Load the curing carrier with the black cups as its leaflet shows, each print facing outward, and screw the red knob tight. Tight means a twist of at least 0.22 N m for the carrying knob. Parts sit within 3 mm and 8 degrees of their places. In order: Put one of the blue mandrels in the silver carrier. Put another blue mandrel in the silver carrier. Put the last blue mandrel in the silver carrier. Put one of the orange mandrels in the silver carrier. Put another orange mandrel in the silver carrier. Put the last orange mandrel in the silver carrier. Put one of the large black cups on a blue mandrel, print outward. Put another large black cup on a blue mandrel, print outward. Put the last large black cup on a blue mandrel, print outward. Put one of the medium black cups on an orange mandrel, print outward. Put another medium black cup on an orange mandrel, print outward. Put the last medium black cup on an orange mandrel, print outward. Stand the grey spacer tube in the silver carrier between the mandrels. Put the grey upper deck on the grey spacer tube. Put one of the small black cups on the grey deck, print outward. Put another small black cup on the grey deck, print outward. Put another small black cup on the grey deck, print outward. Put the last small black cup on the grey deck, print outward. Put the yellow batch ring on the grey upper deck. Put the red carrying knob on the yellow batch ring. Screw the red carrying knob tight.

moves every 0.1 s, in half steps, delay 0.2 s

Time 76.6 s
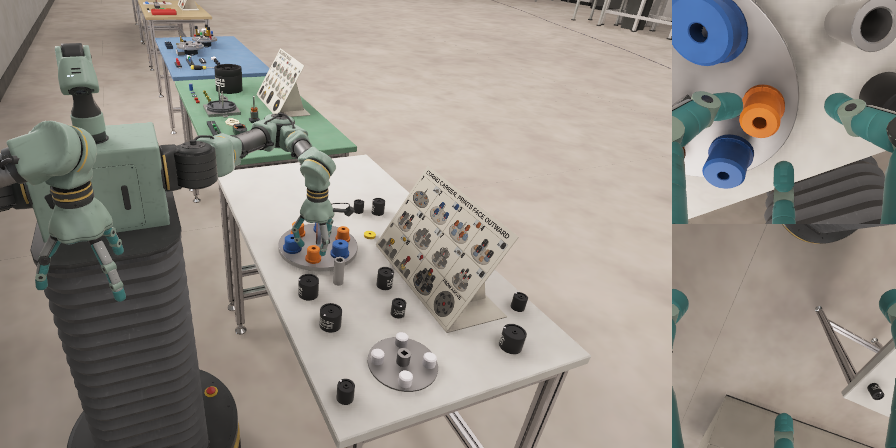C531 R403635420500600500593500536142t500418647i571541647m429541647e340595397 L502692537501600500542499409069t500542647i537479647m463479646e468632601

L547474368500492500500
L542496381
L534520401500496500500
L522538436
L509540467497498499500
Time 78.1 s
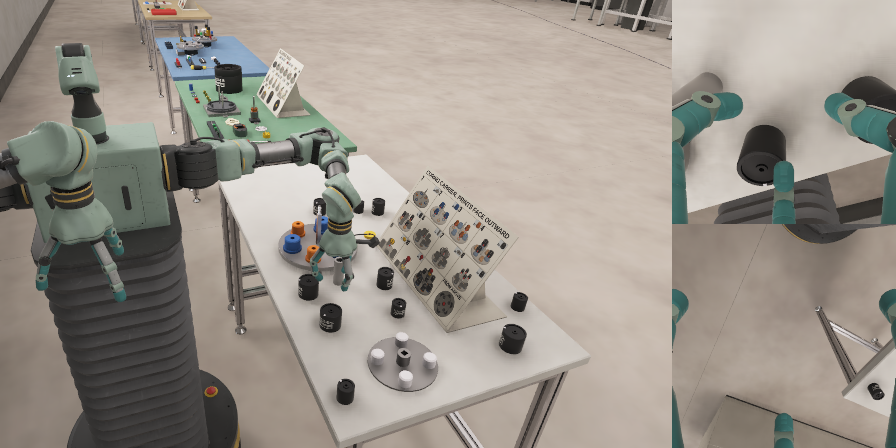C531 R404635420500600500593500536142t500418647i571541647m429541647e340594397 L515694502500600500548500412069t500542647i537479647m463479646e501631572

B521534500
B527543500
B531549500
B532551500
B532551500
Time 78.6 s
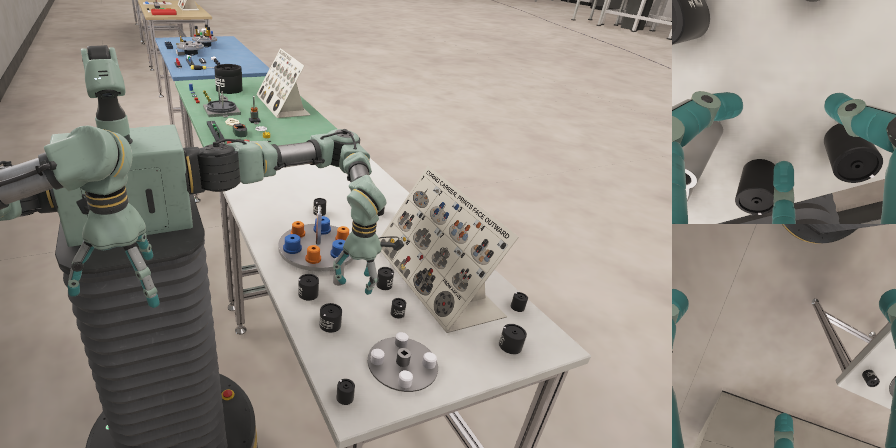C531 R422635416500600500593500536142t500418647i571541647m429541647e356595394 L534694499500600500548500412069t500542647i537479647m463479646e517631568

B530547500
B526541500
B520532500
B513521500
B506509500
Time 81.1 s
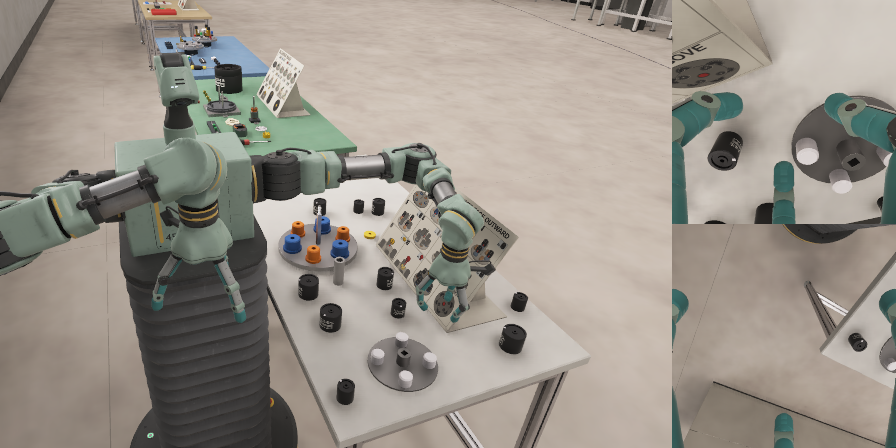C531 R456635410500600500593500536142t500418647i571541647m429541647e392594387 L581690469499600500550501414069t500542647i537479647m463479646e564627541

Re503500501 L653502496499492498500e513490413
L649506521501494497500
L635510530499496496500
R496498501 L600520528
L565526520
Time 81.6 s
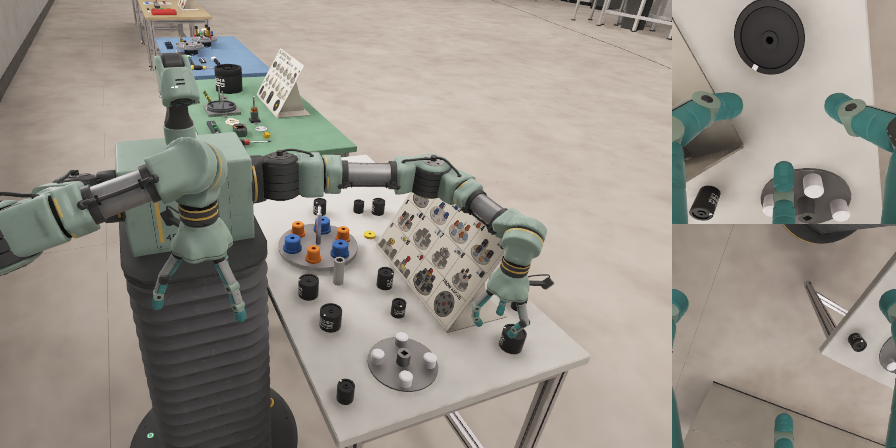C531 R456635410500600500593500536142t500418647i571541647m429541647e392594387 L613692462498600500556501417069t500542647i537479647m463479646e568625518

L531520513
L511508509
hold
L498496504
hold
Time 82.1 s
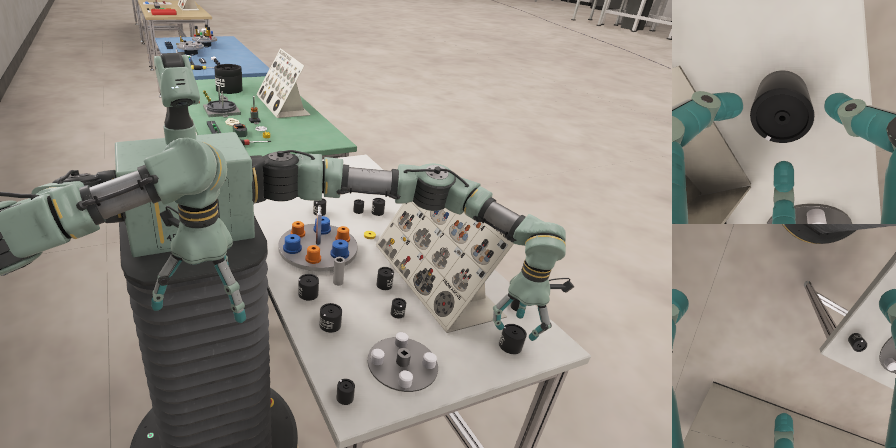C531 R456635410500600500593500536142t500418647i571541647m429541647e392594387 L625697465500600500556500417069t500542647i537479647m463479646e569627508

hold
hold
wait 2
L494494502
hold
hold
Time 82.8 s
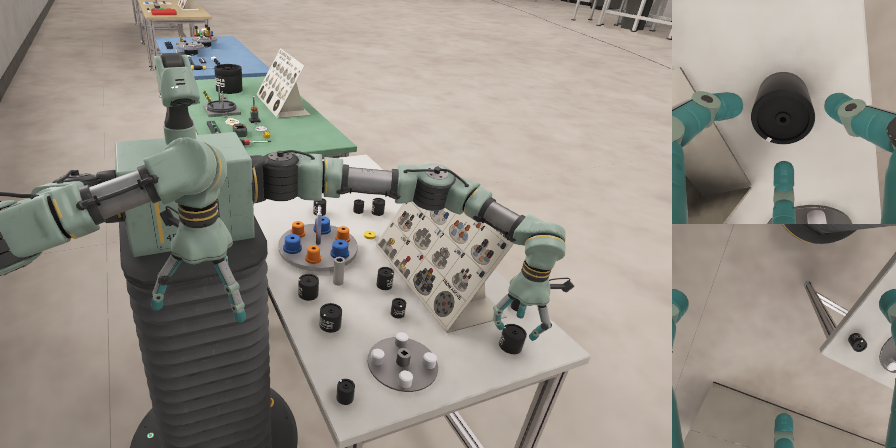C531 R456635410500600500593500536142t500418647i571541647m429541647e392594387 L625697465500600500556500417069t500542647i537479647m463479646e569627508

hold
L495510503
L495522503
L495536503
L494540502t500499500
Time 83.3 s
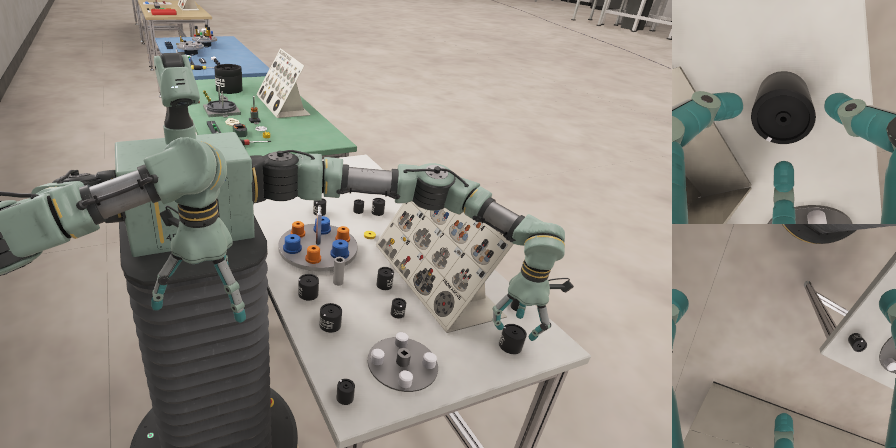C531 R456635410500600500593500536142t500418647i571541647m429541647e392594387 L625698466500600500556500417069t500542647i537479647m463479646e569627508

L494536502t500495499i494504499m506504499
L494528502t500496500i497502500m503502500
L497514502t500495500i496502500m504502500
Lt500496500i496502500m504502500
L496498501t500495500i496502500m504502500
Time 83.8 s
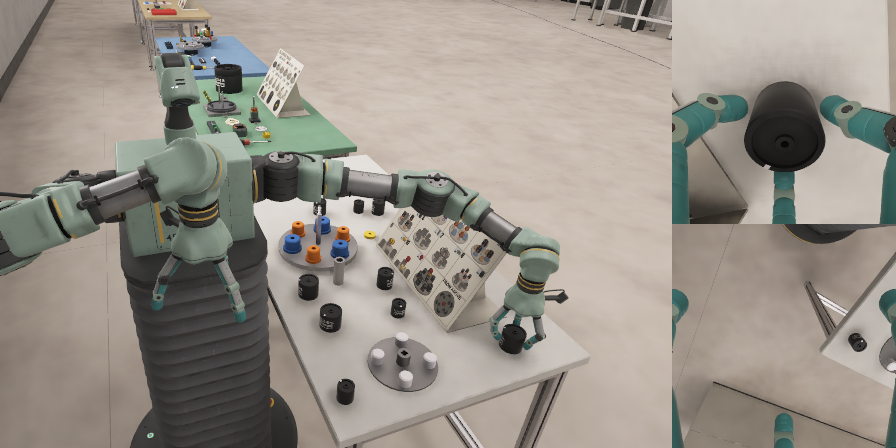C531 R456635410500600500593500536142t500418647i571541647m429541647e392594387 L624706466500600500556500417061t500538646i534481646m467481646e569631507

Lt500495500i496502500m504502500
L496496501t500498500i496502500m504502500
L497494502i499501500m501501500
L497480502t500493498i491505498m508506498
L496464501t500486496i484509494m516510494
L496448501t500482494i479512491m521513491
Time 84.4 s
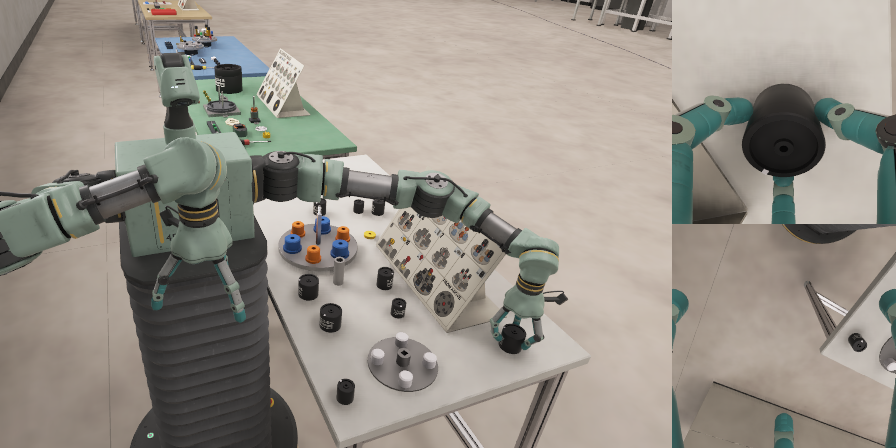C531 R456635410500600500593500536142t500418647i571541647m429541647e392594387 L625706466500600500556500417054t500534647i530483647m470482647e568631507

L494438502
L490430502t500484494i481511492m520512492
L480426499500504500500
L456424496500516500500
L426426495500532500500
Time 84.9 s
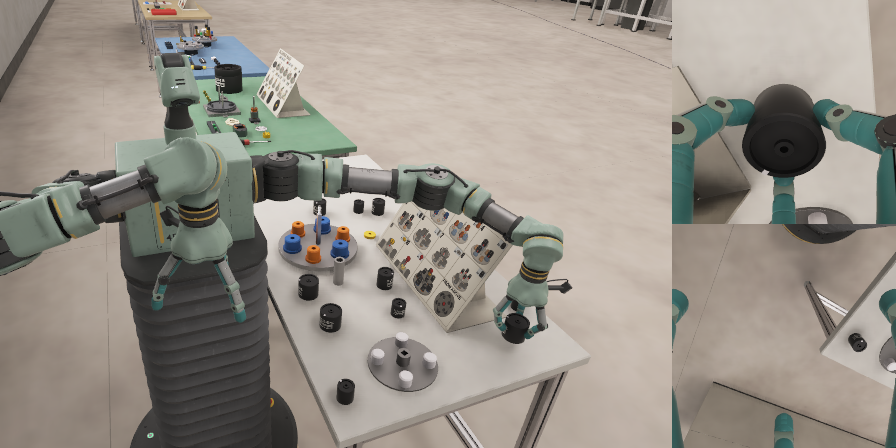C531 R456635410500600500593500536142t500418647i571541647m429541647e392594387 L624696466500600500556500417050t500533646i528484646m471483646e569627509

L394432498500548500500
L374438507500560500500
L365442530501568502500
L367442554501572502500
L379446572501564502500
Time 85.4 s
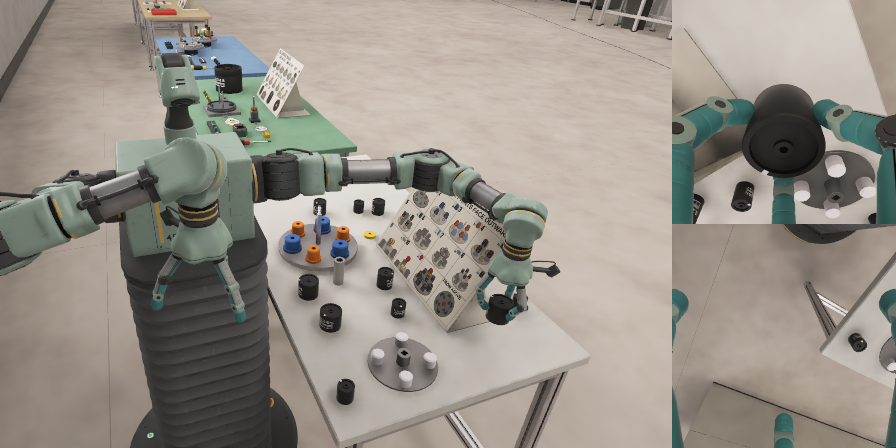C531 R456635410500600500593500536142t500418647i571541647m429541647e392594387 L608681465501600500533499406050t500532646i528483646m471483646e568623524

L397452579501552502500
L421462569501534502500
L446472552
L469484529
L485492513502502503500
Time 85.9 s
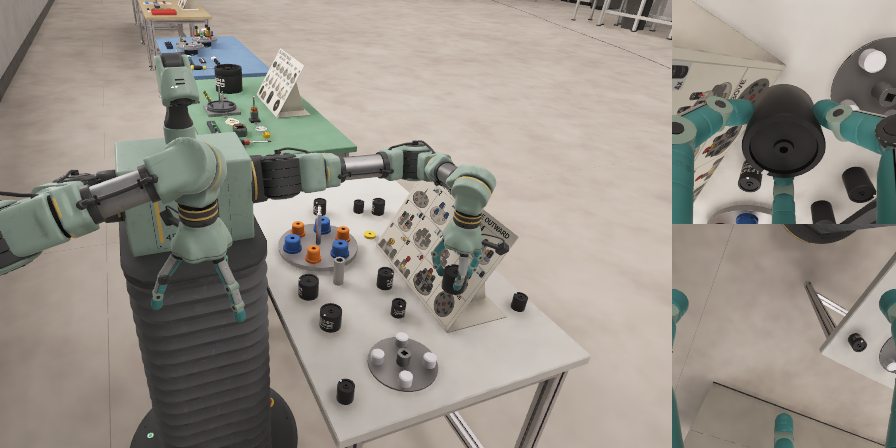C531 R456635410500600500593500536142t500418647i571541647m429541647e392594387 L583671479501600499489500401050t500532646i528483646m471483646e562627545

hold
hold
hold
hold
L497496502 B496498500
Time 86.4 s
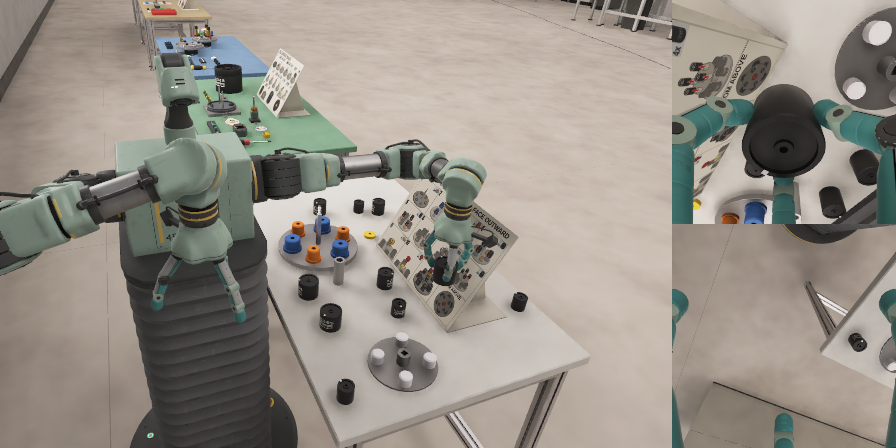C531 R456635410500600500593500536142t500418647i571541647m429541647e392594387 L580669482500600500486500401050t500532646i528483646m471483646e561628548

B488495500
B478491500
B469487500
B461483500
B454480500
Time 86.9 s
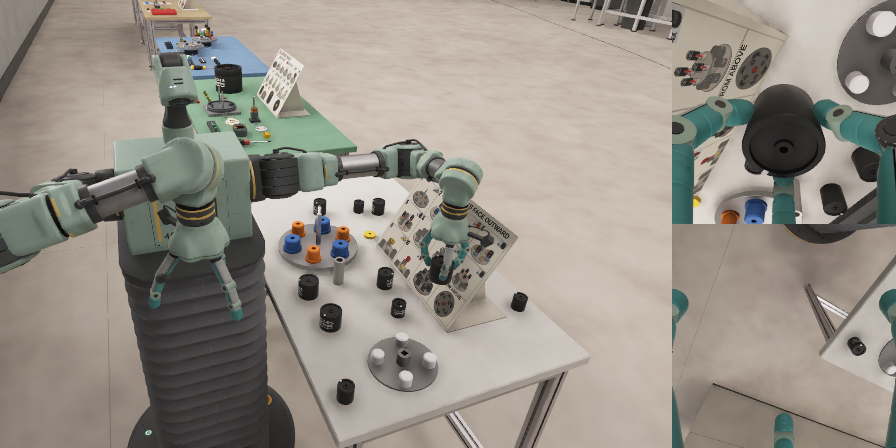C531 R453636413500600501593500536142t500418647i571541647m429541647e388594390 L577670485499600501486501401050t500532646i528483646m471483646e557628552

B448478500
B443476500
B440474501
B438473501
B437473500
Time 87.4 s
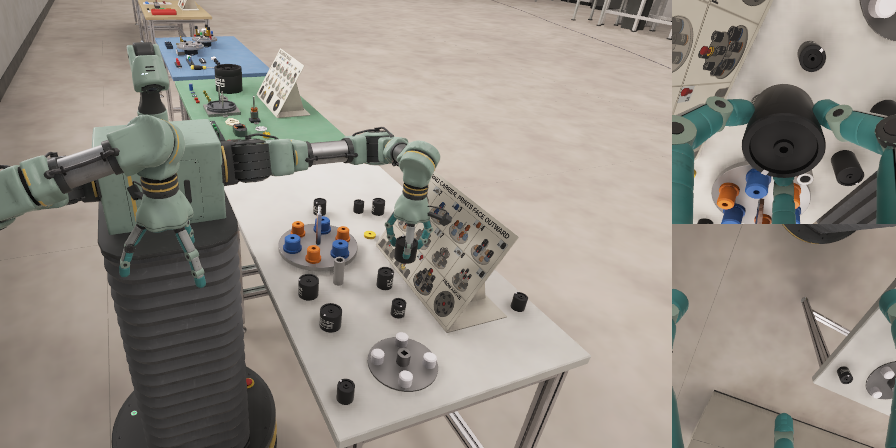C531 R433635434500600500593500536142t500418647i571541647m429541647e368594410 L556669506500600500486500401050t500532646i528483646m471483646e538628572

B438474500
B441475500
B445477500
B451479500
B458482501
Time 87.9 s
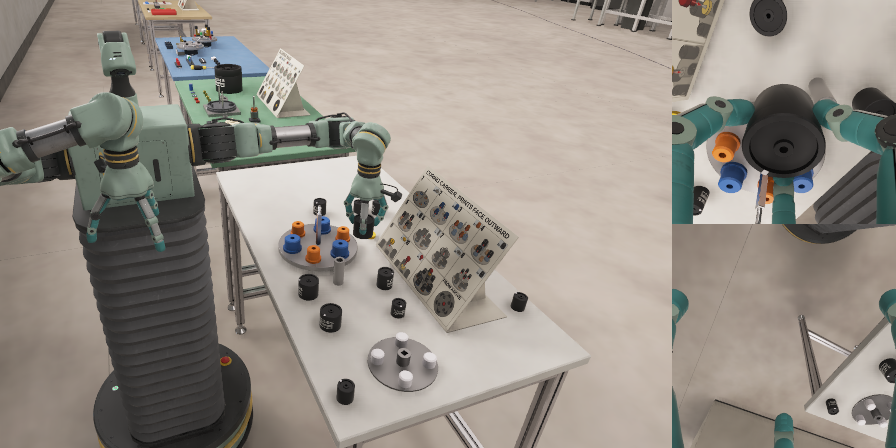C531 R407635460500600500593500536142t500418647i571541647m429541647e343594436 L530669532500600500486500401050t500532646i528483646m471483646e512628597

B465485501
B473489500
B482493500
B492496500
hold
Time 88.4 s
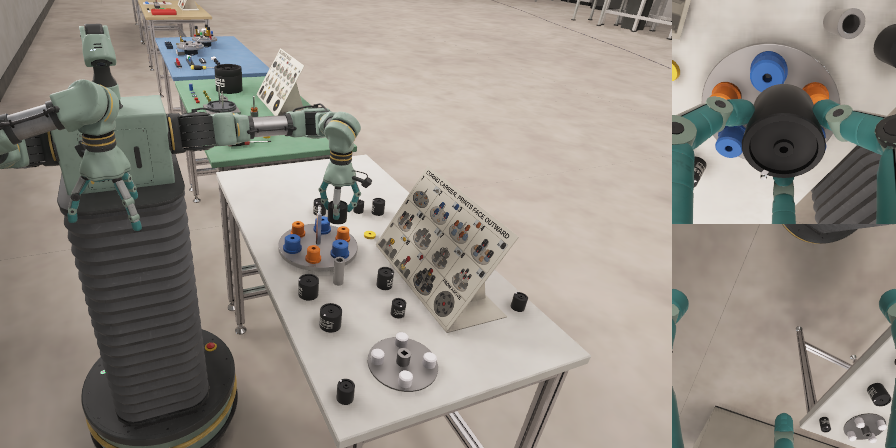C531 R391635476500600500593500536142t500418647i571541647m429541647e327594453 L514669549500600500487500401050t500532646i528483646m471483646e496628614

hold
hold
hold
hold
hold
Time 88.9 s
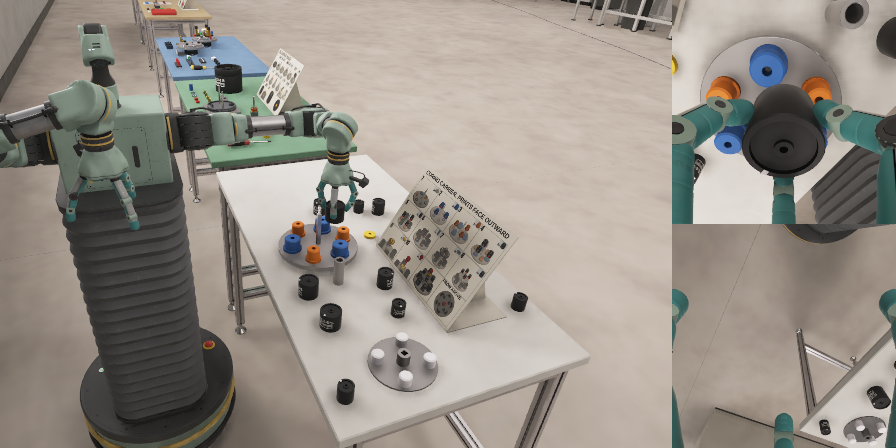C531 R390636477500600501593500536142t500418647i571541647m429541647e326594454 L513669549500600501486501401050t500532646i528483646m471483646e494628615

hold
hold
L505502518500502500500
R497498502 L512506542500506500500
L518512582500518500500
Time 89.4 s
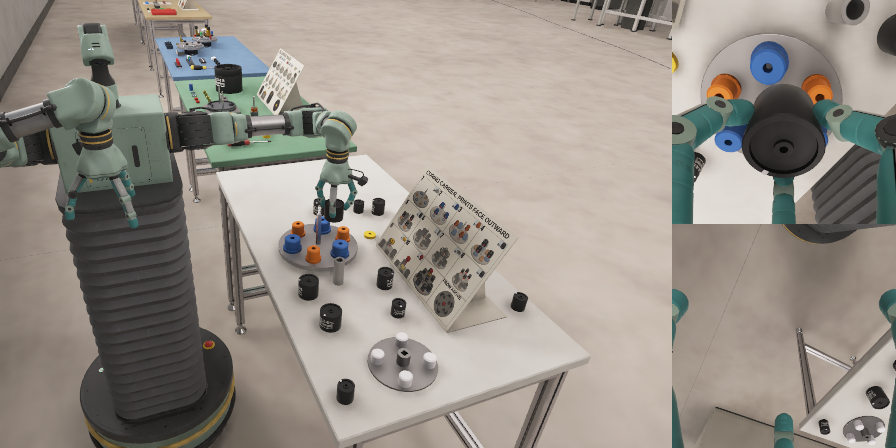C531 R389635478500600500593500536142t500418647i571541647m429541647e325594454 L513669550500600500487500401050t500532646i528483646m471483646e494628616

L518520614500532500500
L493528637500548500500e434524604
L464534642499556498500e418528610
L441550619500556500500e412532605
L436566586500548500500e421536582
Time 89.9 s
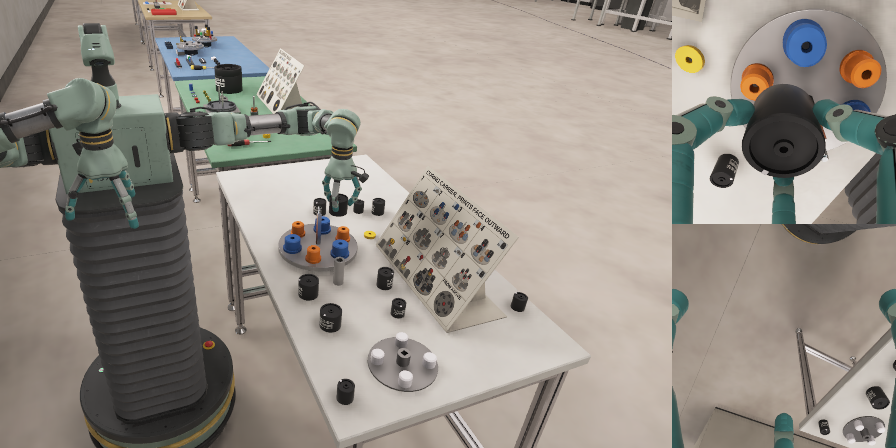C531 R389635478500600500593500537142t500418647i571541647m429541647e325594454 L516673568500600500470500405050t500532646i528483646m471483646e486632630

L451568549500532500500
L473560524500516500500
L489536508
L497516502
hold
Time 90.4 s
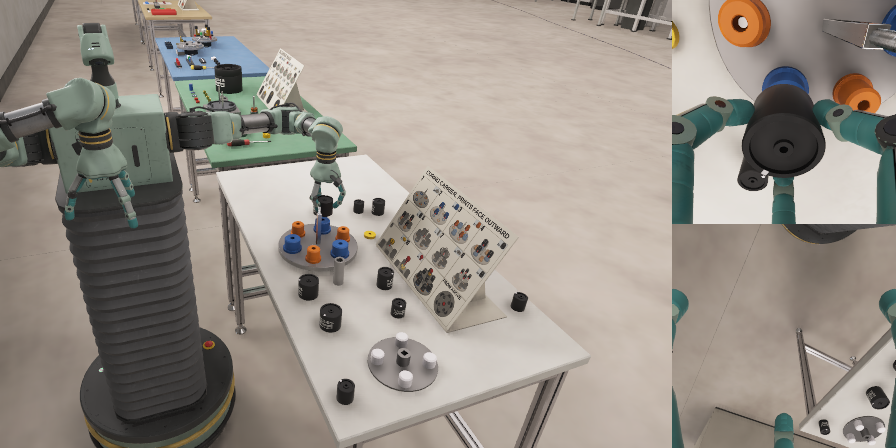C531 R389635478500600500593500536142t500418647i571541647m429541647e325594454 L505686586500600500441500419050t500532646i528483646m471483646e470639646

hold
hold
L494506502
L494516502501498502500
L494522502
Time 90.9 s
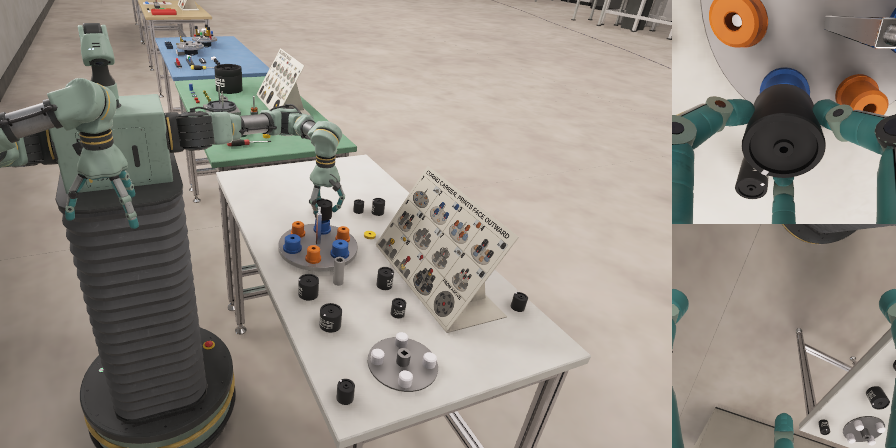C531 R389635478500600500593500536142t500418647i571541647m429541647e325594454 L505689586500600500441500419050t500532646i528483646m471483646e470640647

L497522502500498500500
L498530501e498520497
L498536501e496524498
L497536502e498520497
L497528502t500488496i486509494m515510494e497514499
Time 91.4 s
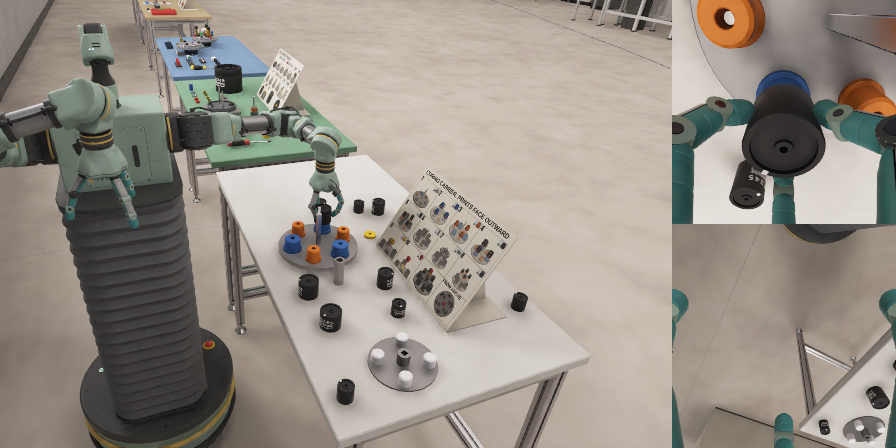C531 R389635478500600500593500536142t500418647i571541647m429541647e326594454 L505694587499600500442500419050t500532646i528483646m471483646e469642647

L498516501t500496499i495503499m505503499e501510497
Lt500501500i501500500m499500500
Lt500502500i502499500m498499500
Lt500503500i503498500m497498500
Lt500504500i503498500m497498500
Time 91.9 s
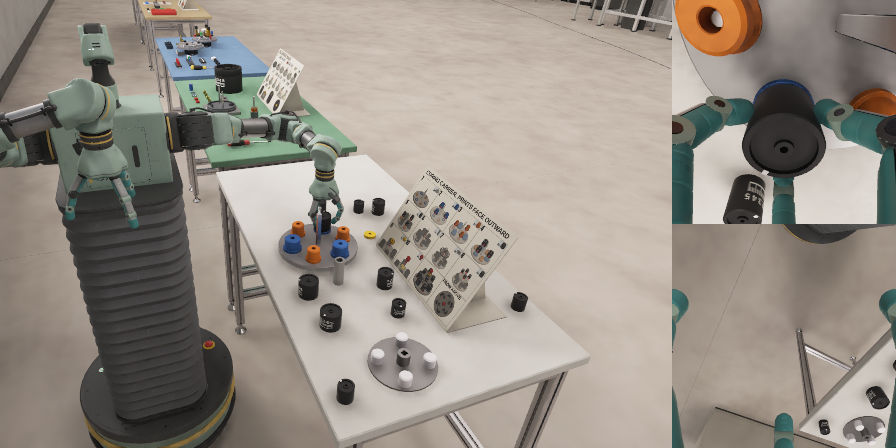C531 R389635478500600500593500536142t500418647i571541647m429541647e325594454 L505700587500600500442500419053t500534646i530483646m470482646e468645647

Lt500504500i503498500m496498500
Lt500503500i503498500m498499500
L496496501t500502500
hold
hold
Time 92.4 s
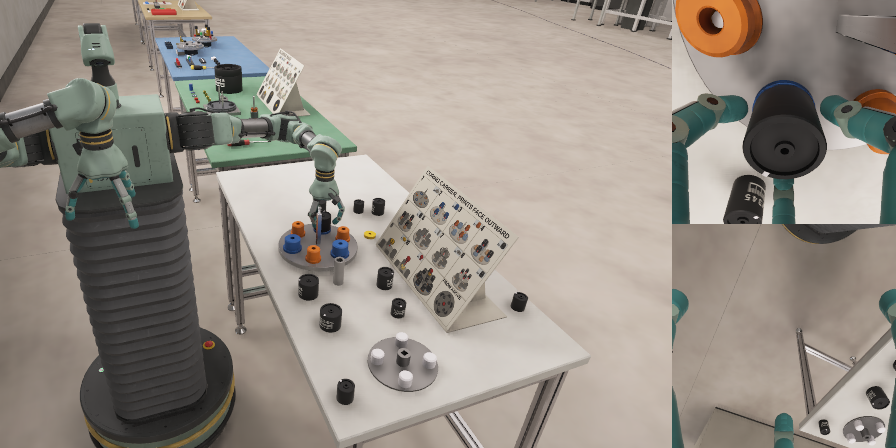C531 R389635478500600500593500536142t500418647i571541647m429541647e326594454 L505700587500600500442500419063t500539646i534480646m466480646e468645647

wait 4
L499498503
hold
hold
hold
L497478499
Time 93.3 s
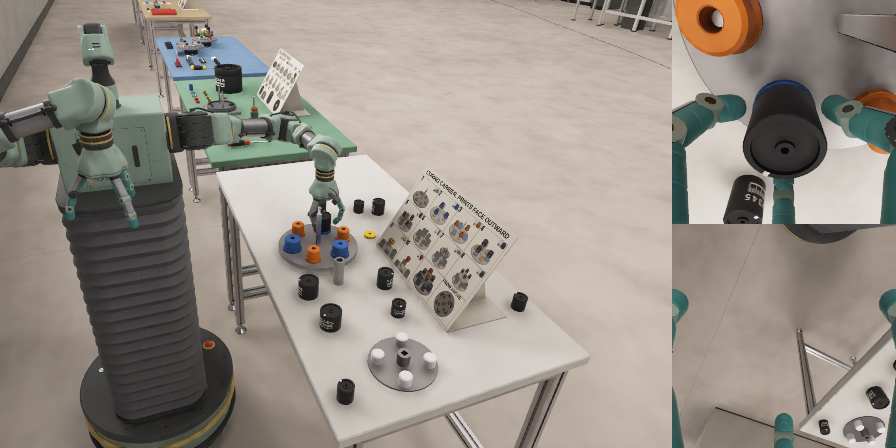C531 R389635478500600500593500536142t500418647i571541647m429541647e325594454 L505700587500600500442500419064t500540646i534480646m466480646e468645647

L497456499t500503500i502499500m497499500
L497428499e512470496
L495410496e517462493
L488392479500502500500e529454482
L482390457e543452468
L469422417502506499500e564468441
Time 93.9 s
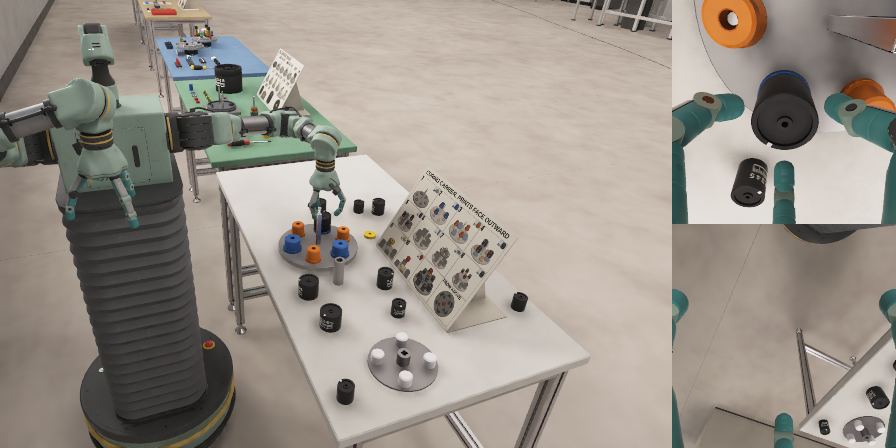C531 R389635478500600500593500536142t500418647i571541647m429541647e325594454 L505690586500600500442500419068t500542646i536479646m464479646e470641647

L457468382500506500500e579486411
L448510356500508500500e585496397
L448534348500508500500e585486380
L454546347500508500500e578472368
L463552345500508500500
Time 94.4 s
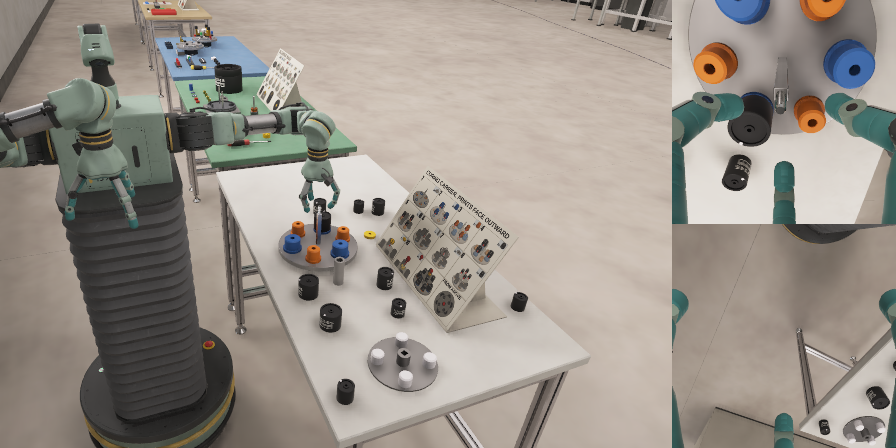C531 R389635478500600500593500536142t500418647i571541647m429541647e326595454 L498677567500600500439500421069t500542646i536479646m463479646e483635633

L479550344497508499500
L492552345497508499500
L507550349
L518546361
L524536391497502499500
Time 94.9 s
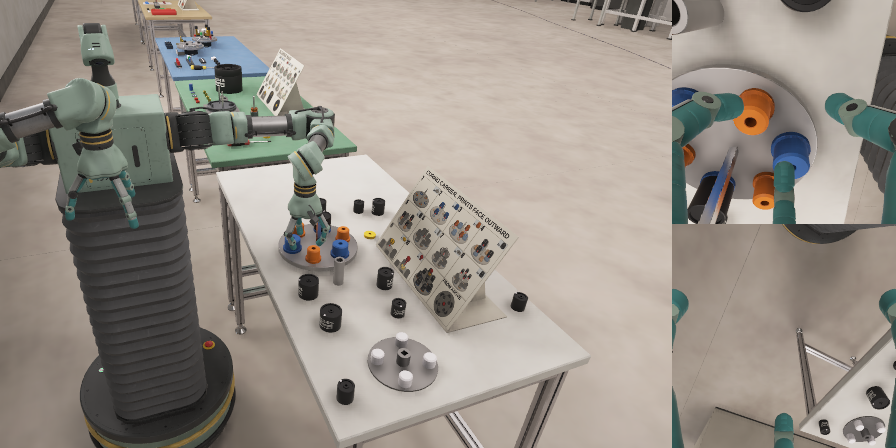C531 R389635478500600500593500536142t500418647i571541647m429541647e326594454 L492688532501600502434502425069t500542646i536479646m463479646e499625601

L521524425
L514510461
L504502485
hold
hold
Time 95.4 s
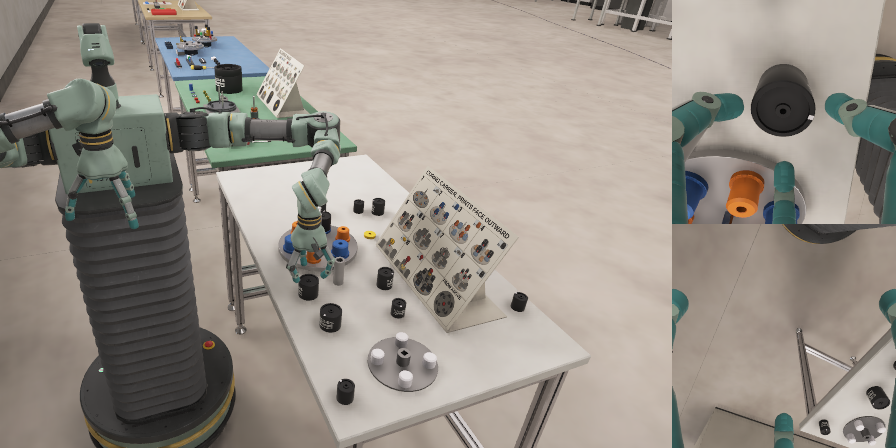C531 R389635478500600500593500536142t500418647i571541647m429541647e326594454 L496696510500600501433501426069t500542646i536479646m463479646e502621578

hold
L500510500498500501500
L500522500
L499536503498500501500
L498542501t500497500i498501500m502501500
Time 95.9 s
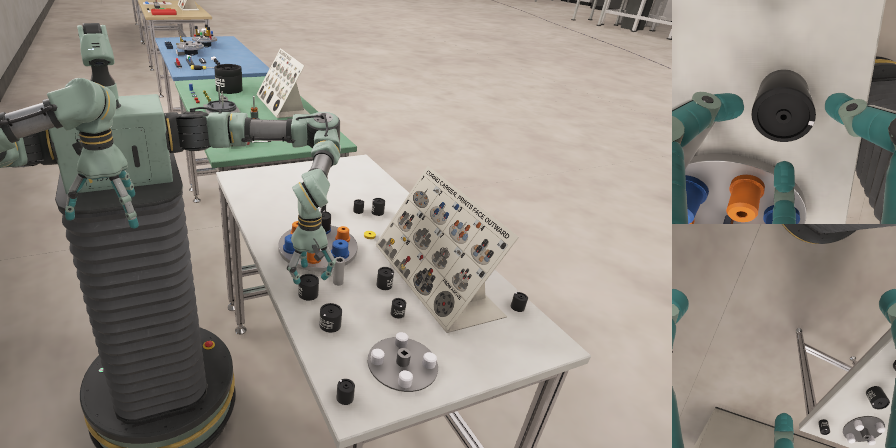C531 R389635478500600500593500536142t500418647i571541647m429541647e326594454 L497697509500600500432500426069t500542646i536479646m463479646e502621577

L497538502t500496499i495503499m506503499
L497528502t500497500i498501500m503501500
L498514501t500496500i496502500m504502500
Lt500496501i497502501m503502501
hold
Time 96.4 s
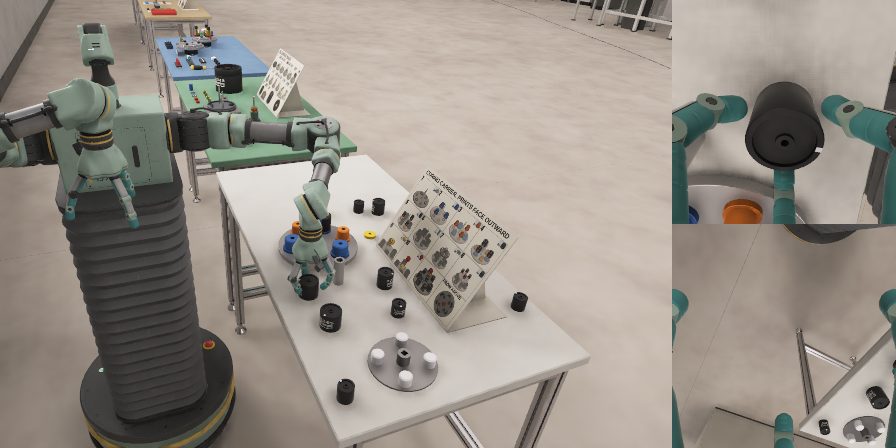C531 R389635478500600500593500536142t500418647i571541647m429541647e326594454 L497705509500600500432500426061t500539646i533481646m467481646e502625576

Lt500496500i497502500m504502500
Lt500495500i496502500m504502500
L497494502t500499500i496502500m501500500
L497480502t500497499i497502499m503502499
L497462502t500491497i489507496m512508496e499484498
L497446499t500484495i482511493m520512492e499476498
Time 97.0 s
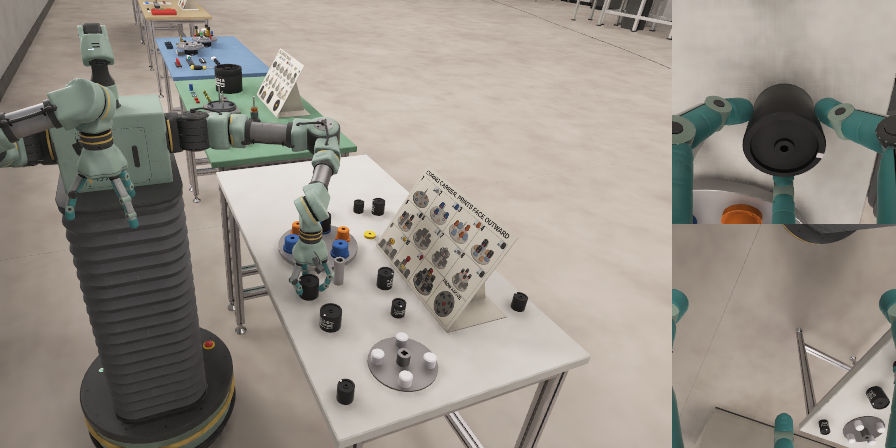C531 R389635478500600500593500536142t500418647i571541647m429541647e326594454 L497706509500600500432500426053t500534647i529483647m470482647e502625576

L496436505t500483494i480512491m522513491
L489436527500498500500
L482440554500494500500
L470450594500486500500
L462460624500476500500i481511492
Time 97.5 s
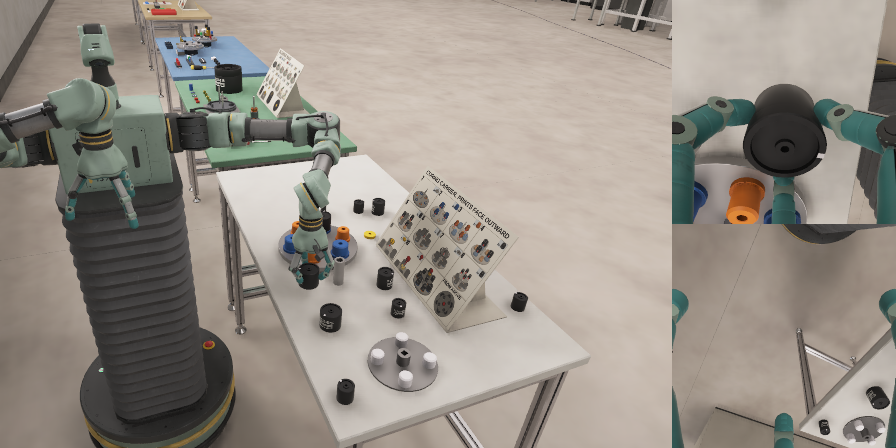C531 R389635478500600500593500536142t500418647i571541647m429541647e326594454 L497696510500600499433499426050t500533646i528484646m471483646e502621579

L455466646500468500500
L452472652501466502500
L453478650503468501500
L457488637503474501500e443556628
L467504603503482501500e450546596
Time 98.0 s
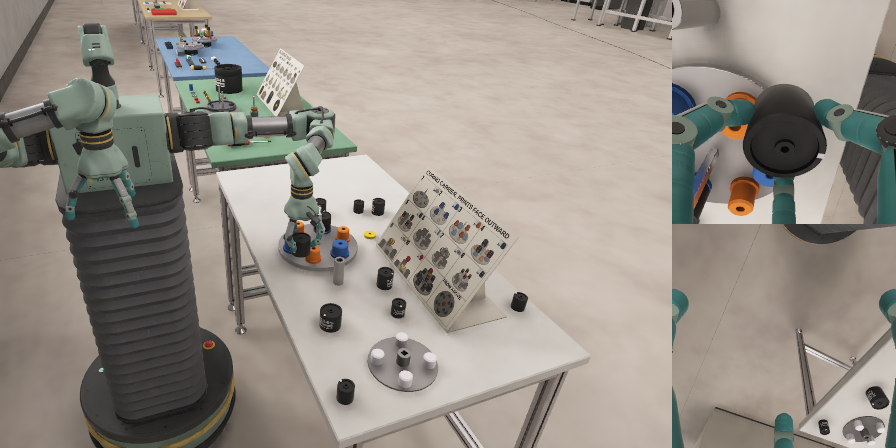C531 R389635478500600500593500537142t500418647i571541647m429541647e326594454 L489687536500600498447499415050t500533646i528484646m471483646e497627607

L478516566
L488516532
L495508513
hold
hold
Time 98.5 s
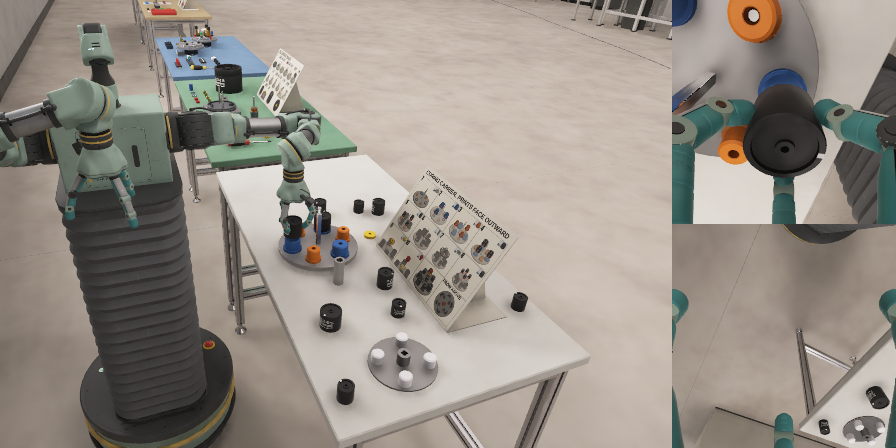C531 R389635478500600500593500536142t500418647i571541647m429541647e325594454 L483688557500600499458499409050t500533646i528484646m471483646e487636627

hold
L495506503
L495516503
L497522502
L497524502
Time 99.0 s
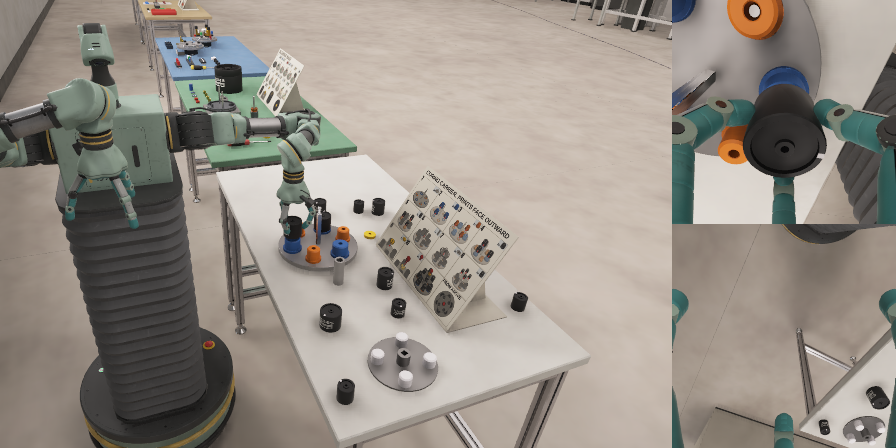C531 R389635478500600500593500536142t500418647i571541647m429541647e326594454 L482689558500600500458500409050t500533646i528484646m471483646e487636628

L498530501
L497538502
L497536502
L497528502t500488496i485509494m516510494
L498514501t500496499i495503499m506503499
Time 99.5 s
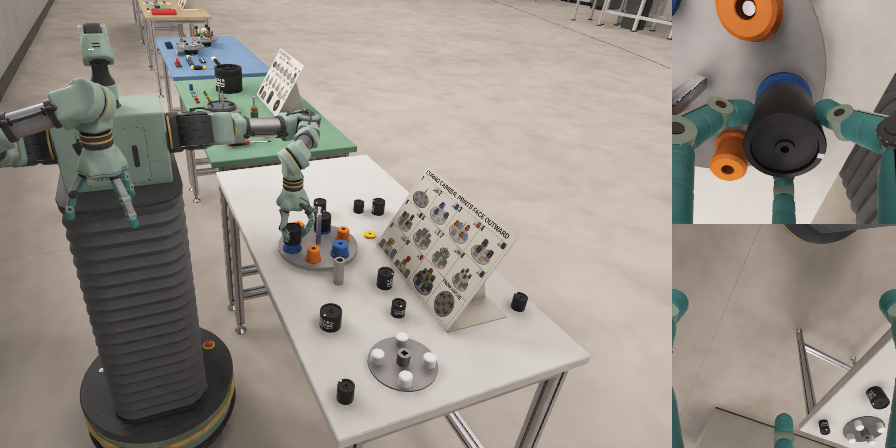C531 R389635478500600500593500536142t500418647i571541647m429541647e326594454 L482696558499600500458500409050t500533646i528484646m471483646e486637628

Lt500501500i501500500m499500500
L497498499t500502500i502499500m498499500
Lt500503500i503498500m497498500e501510497
Lt500504500i503498500m497498500
Lt500504500i504498500m497498500
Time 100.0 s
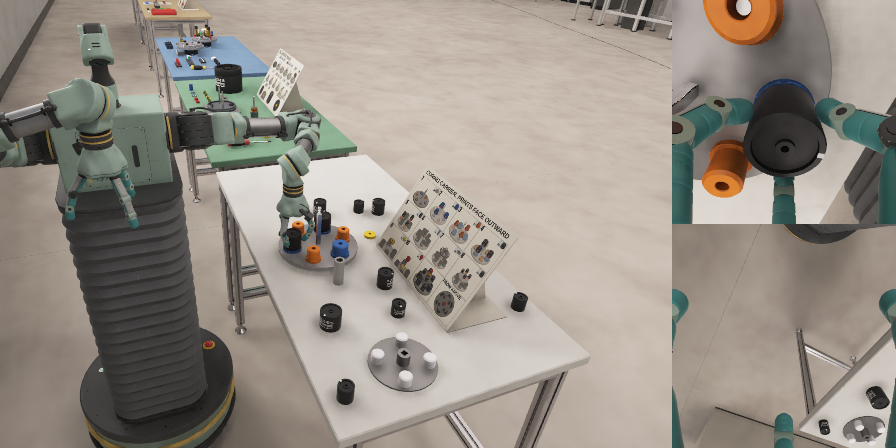C531 R389635478500600500593500536142t500418647i571541647m429541647e326594454 L482700558500600500458500409054t500535646i530483646m469482647e487637628

hold
hold
hold
hold
L498482501
L498464501t500503500i503498500m497499500
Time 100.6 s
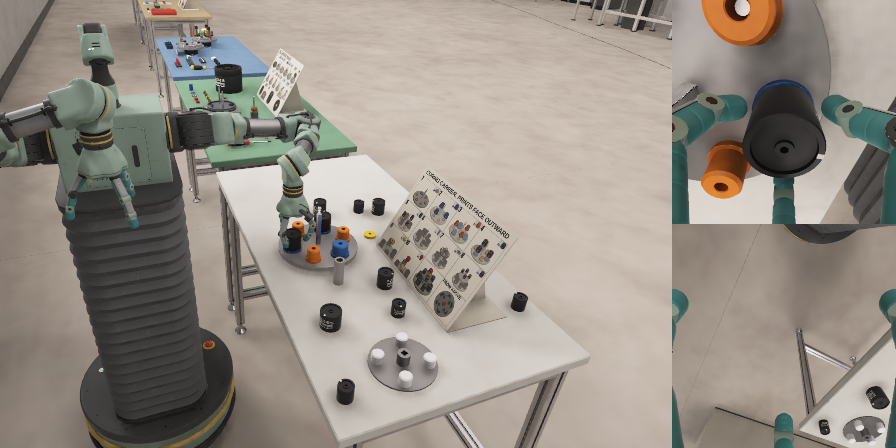C531 R389635478500600500593500536142t500418647i571541647m429541647e326594454 L482700558500600500458500409063t500540646i534480646m466480647e486638628

L499448496
L501442484m498499500
L516452453500498500500
L529468416502496499500
L543484383502492499500
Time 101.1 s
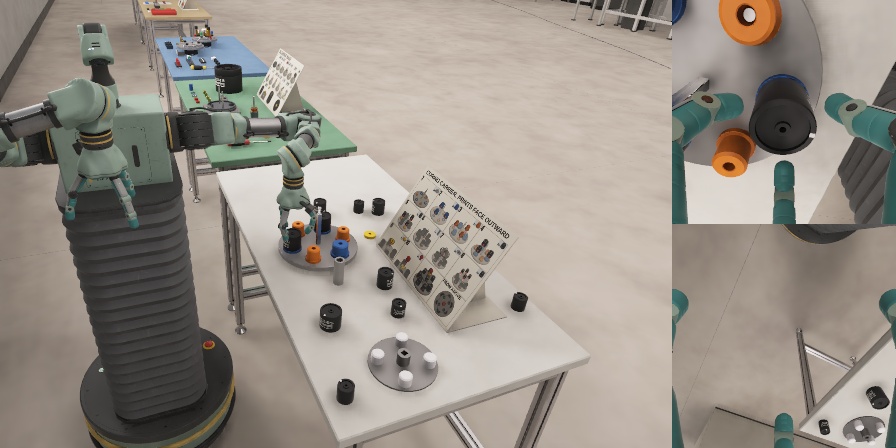C531 R389635478500600500593500536142t500418647i571541647m429541647e326594454 L483692556500600500458499409069t500542646i537479646m464479647e487637627

L549496364502490499500
L552500354499488498500
L553502351499486498500
L553502351497486499500e519450345
L553502349497486499500
